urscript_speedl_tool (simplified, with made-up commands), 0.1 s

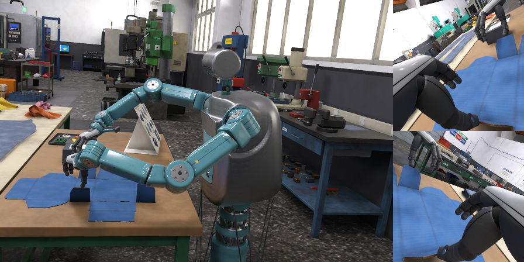R -444 481 1576, 0 91 -40, -51 -35 -79, 67, tips 16 5 124, 21 87 126, 4 88 125. L -394 481 1303, -14 91 38, 74 35 -57, 65, tips 16 -7 124, 21 -87 125, 4 -87 125. Base. Camera 577, 2 20 98, 100 -9 0

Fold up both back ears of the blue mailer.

right: speedl(in_tool([0.050, 0.057, 0.016, -0.31, 0.25, 0.05]), a=5)
right: rq_move(112)
right: set_thumb([0.000, 0.000, 0.000])
right: set_index([0.000, 0.000, 0.000])
right: set_middle([0.000, 0.000, 0.000])
left: speedl(in_tool([0.049, -0.051, 0.009, 0.30, 0.23, -0.10]), a=5)
left: rq_move(107)
left: set_thumb([0.000, 0.000, 0.000])
left: set_index([0.000, 0.000, 0.000])
left: set_middle([0.000, 0.000, 0.000])
set_base([0.000, 0.000, 0.00])
